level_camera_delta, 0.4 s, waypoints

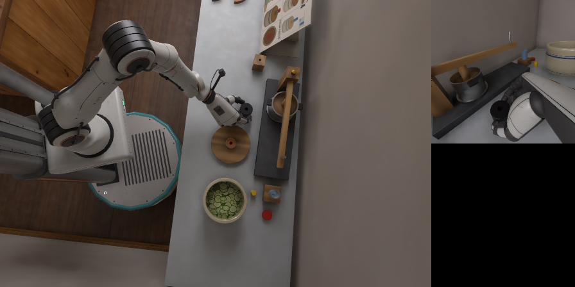R 145 1171 345, 62 74 26, 40 -1 -92, 34, tips 21 27 177, 22 104 178, 9 61 105, -14 57 94, -30 56 84. Base. Camera 1209, 1 99 16, 100 -1 0

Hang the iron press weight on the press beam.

R500493500501500500481t503534492i504468492m500499494r500500494l501501495 B500499500
